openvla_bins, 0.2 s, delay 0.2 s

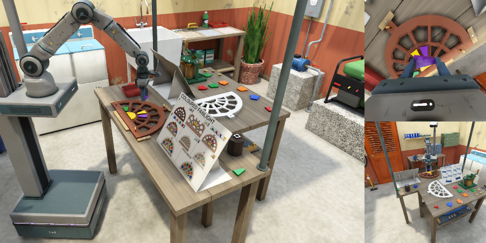R -218 -144 1568, -2 85 53, -9 52 -85, 53. Base. Camera 870, 3 -85 -53

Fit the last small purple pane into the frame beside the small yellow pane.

114 136 153 129 154 145 98 128 128 128
